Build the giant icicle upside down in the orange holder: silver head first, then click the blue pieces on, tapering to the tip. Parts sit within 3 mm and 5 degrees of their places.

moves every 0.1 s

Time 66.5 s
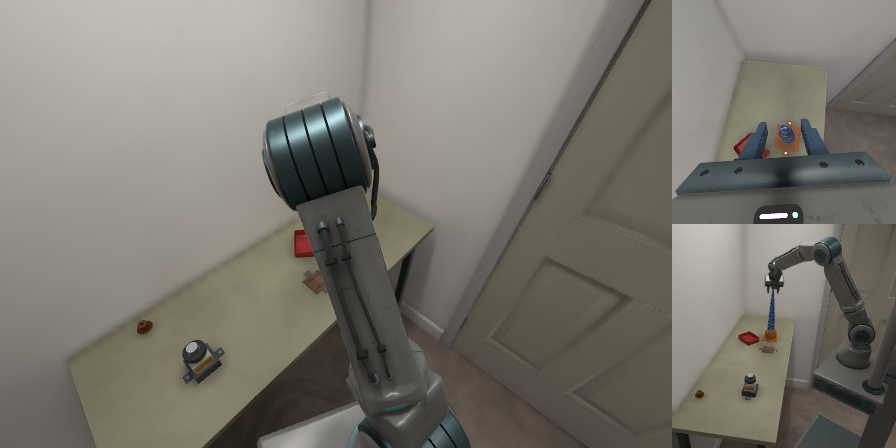C542 R512615425530582548585500447047e498538314

R492459487495500503500
R486463477491500505500
R481473469489501507500
R479483465488501508500
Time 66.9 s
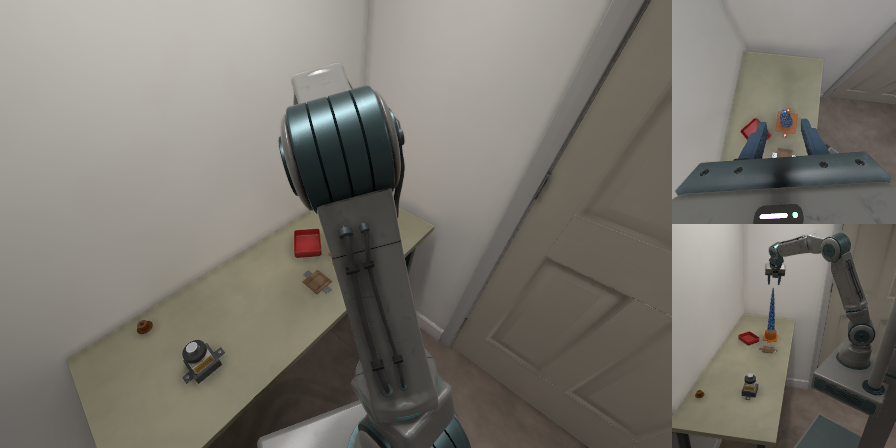C542 R507600416524589539585500447047e503533307

R481490470490500506500
R487494479493500504500
R493498490496500502500
R498500497
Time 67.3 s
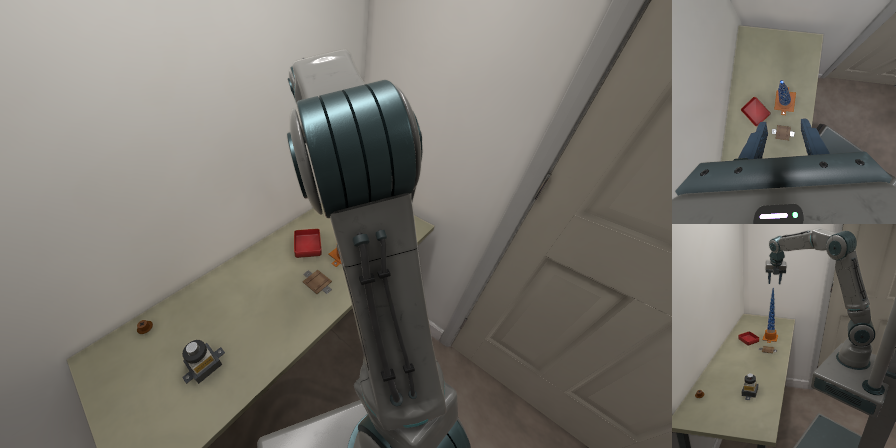C542 R501596407518594529585500447047e505531304

hold
hold
R500500500
hold
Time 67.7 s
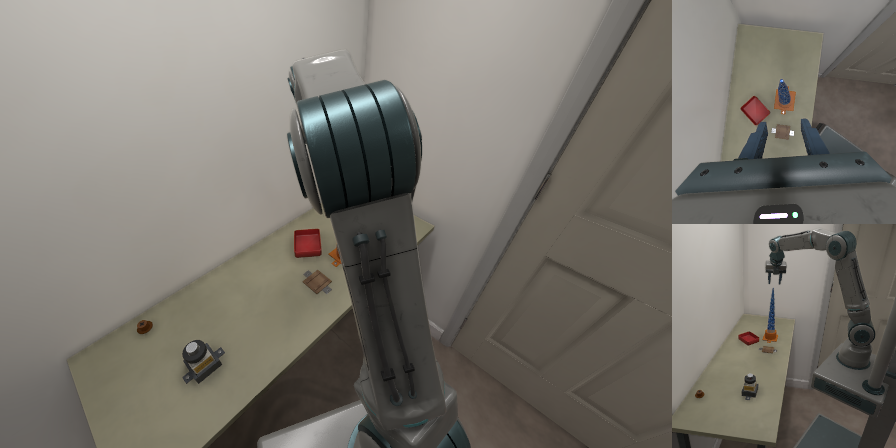C542 R501597407518594529585500447047e505531304

hold
hold
hold
hold
